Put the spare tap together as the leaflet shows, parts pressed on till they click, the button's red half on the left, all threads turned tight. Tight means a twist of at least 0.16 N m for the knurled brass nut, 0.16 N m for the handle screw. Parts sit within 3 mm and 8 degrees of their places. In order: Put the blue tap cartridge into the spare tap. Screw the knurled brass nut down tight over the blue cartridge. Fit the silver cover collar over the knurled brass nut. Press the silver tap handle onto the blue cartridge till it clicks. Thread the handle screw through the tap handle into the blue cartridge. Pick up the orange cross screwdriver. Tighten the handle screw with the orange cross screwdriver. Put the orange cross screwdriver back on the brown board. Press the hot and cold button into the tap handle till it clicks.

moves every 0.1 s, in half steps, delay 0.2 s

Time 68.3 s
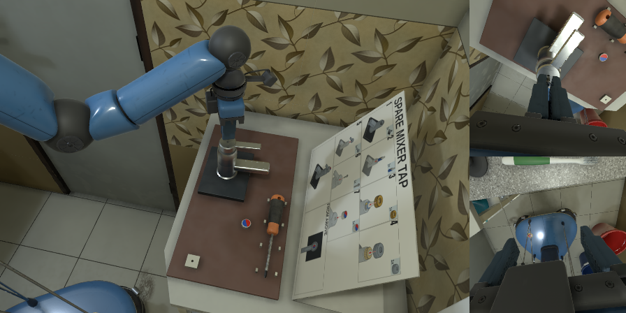C552 R469662255500600500483500401094e393626241 L502652384500600500517500401008e430617358

hold
L500502500
L500508500
L499516502500498500500
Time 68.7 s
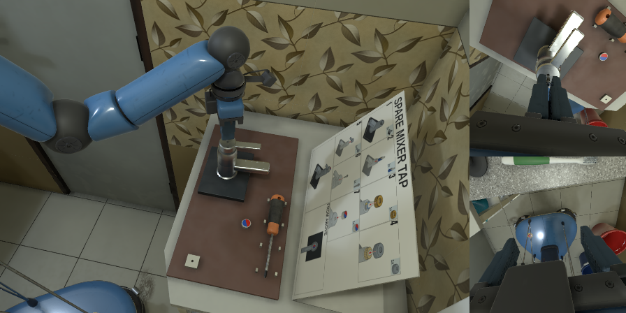C552 R469662254500600500483500401094e393626241 L502652383500600500517500401008e430617358

L499516502
L500514500
L501514498
L501514498
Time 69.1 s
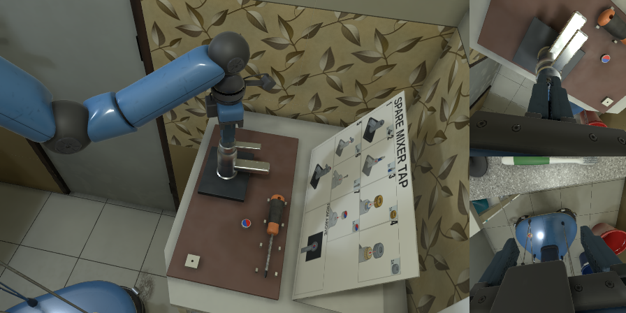C552 R469662254500600500483500401094e393626241 L502655384500600500518500402008e430618358

L501508498
hold
hold
L500504500500532500500
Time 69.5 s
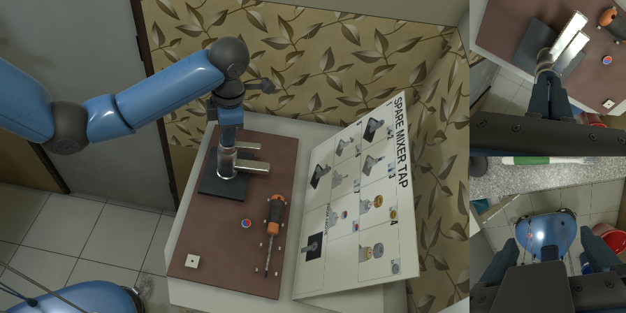C552 R469662254500600500483500401094e393626241 L502657384500600500518500402008e429618358

L500504500500568500500
L500504500500594500500
L500504500500610500500
L500502500500618500500
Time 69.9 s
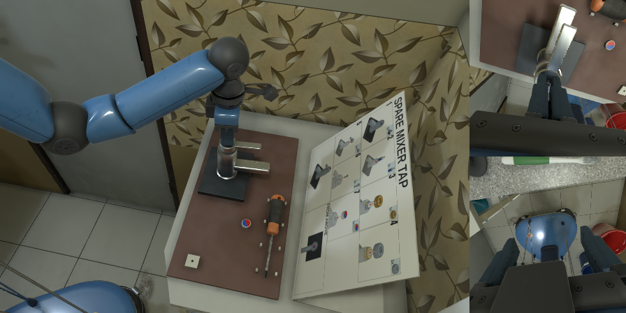C552 R468662254500600500483500401094e393626241 L502657384500600500493500400008e429618358

L500502500499618502500
L501502498499618502500
L501502498500620500500
L499502497500620500500
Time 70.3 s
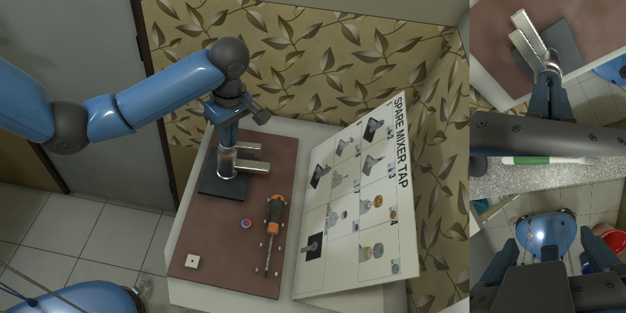C552 R469662254500600500483500401094e393626241 L502657384500600500414500449008e429618358

L498502499500620500500
L498502499499620502500
L498502499499618502500
L499502497500618500500
